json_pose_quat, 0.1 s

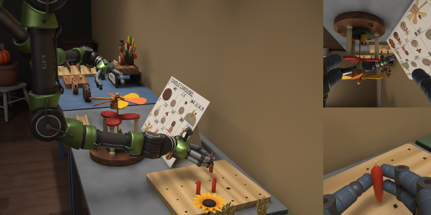R 533 -497 98, 57 -75 -34, -81 -59 -3, 8, tips 0 -12 145, 12 12 147, -12 13 147. L 661 166 221, -33 -79 -51, 90 -43 9, 90, tips 0 54 145, 12 -53 146, -12 -53 146. Base. Camera -493 -1123 685, 73 61 -32, 65 -76 3
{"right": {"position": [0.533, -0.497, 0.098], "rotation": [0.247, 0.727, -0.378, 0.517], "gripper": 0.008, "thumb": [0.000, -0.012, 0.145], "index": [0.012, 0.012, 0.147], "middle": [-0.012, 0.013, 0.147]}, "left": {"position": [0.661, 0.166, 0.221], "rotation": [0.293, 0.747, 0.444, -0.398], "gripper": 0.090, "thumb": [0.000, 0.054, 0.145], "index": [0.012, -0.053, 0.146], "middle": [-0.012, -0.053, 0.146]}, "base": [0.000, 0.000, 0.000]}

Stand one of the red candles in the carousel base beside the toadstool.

{"right": {"position": [0.532, -0.464, 0.099], "rotation": [0.187, 0.762, -0.309, 0.538], "gripper": 0.000, "thumb": [0.000, 0.001, 0.140], "index": [0.012, 0.002, 0.143], "middle": [-0.012, 0.001, 0.142]}, "left": {"thumb": [0.000, 0.055, 0.145]}}
